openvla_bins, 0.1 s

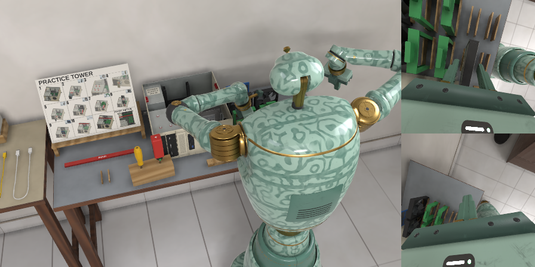R 583 -201 1798, 27 48 84, 75 44 -50, 0. L 236 -47 1905, 39 60 70, 22 68 -70, 42. Base. Camera 2238, -6 -71 -70

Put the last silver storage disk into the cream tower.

128 128 128 128 128 128 0 128 128 128 128 128 128 4 128 128 128
